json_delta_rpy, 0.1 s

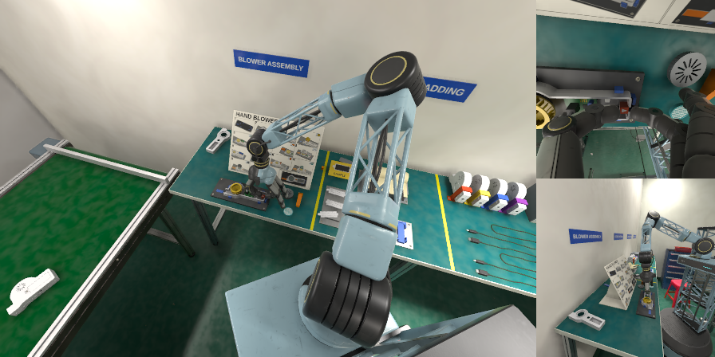R 571 0 851, -21 3 -98, -58 -81 10, 14, tips 0 -20 158, 30 95 176, 0 17 160, -30 95 176. Camera 12 178 1715, 59 -21 -78, -33 -94 0

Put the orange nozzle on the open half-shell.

{"arm": {"position": {"x": 0.1, "y": -0.1, "z": 3.7}, "grip": 0.10, "index": {"index_x": 0.0, "index_y": 6.7, "index_z": -4.3}, "ring": {"ring_x": 0.0, "ring_y": 5.2, "ring_z": -3.3}}}
